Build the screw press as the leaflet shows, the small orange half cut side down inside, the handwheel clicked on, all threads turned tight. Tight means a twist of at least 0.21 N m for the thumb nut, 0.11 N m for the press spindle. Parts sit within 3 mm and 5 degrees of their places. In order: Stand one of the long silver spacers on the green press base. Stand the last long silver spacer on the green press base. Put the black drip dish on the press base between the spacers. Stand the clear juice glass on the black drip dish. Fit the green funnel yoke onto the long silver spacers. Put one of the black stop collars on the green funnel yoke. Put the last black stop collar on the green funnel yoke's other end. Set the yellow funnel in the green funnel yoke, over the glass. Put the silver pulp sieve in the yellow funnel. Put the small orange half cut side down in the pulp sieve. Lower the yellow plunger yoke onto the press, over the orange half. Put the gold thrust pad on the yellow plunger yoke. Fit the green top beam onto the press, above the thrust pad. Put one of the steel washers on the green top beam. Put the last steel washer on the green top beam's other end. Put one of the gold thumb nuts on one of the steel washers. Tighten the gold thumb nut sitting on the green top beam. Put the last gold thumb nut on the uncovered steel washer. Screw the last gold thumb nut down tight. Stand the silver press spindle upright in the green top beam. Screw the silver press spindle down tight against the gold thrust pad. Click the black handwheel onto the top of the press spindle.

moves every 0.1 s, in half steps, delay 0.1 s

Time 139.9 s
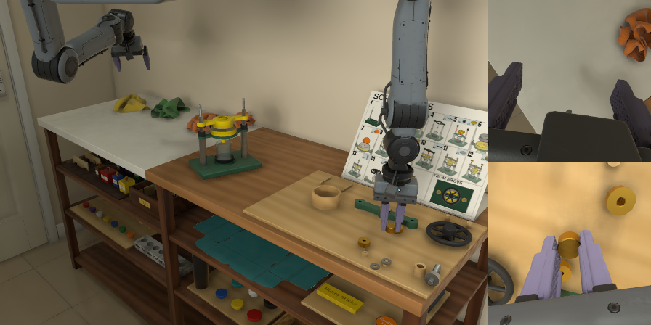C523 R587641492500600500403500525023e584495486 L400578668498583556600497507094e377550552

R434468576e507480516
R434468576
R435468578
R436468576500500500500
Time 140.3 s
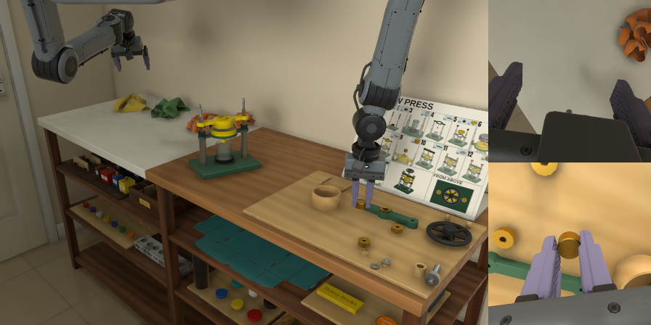C523 R572633509500600500403500525023e585492489 L400578668498583556600498507094e377550552

R435466578
R435466578
R435464578
R438464577
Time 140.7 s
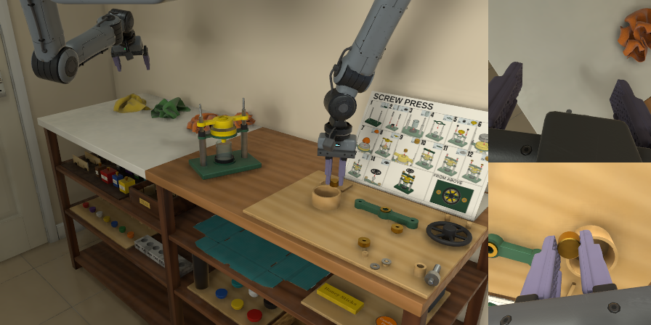C523 R558626526500600500403500525023e585493496 L400578668498583556600498507094e377550552

R438462577
R438462577e491512560
R437462579
R437462579
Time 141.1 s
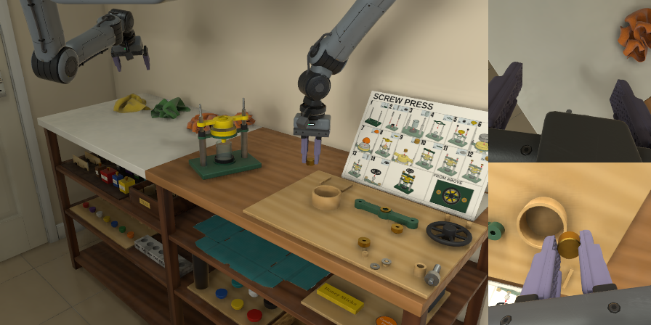C523 R544617543500600500403500524023e583496508 L400578668498583556600498507094e377550552

R438464577
R437464579
R435464578e469510580
R435466578e463508582
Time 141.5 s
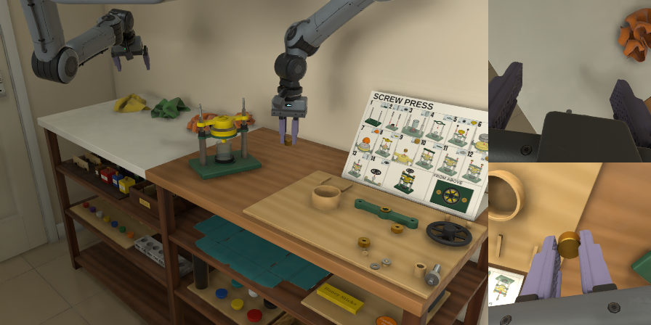C523 R530609560500600500403500525023e578499524 L400578668498583556600498507094e377550552

R435470578e457508582
R433474578e451508579
R433478580e445506579
R431484580
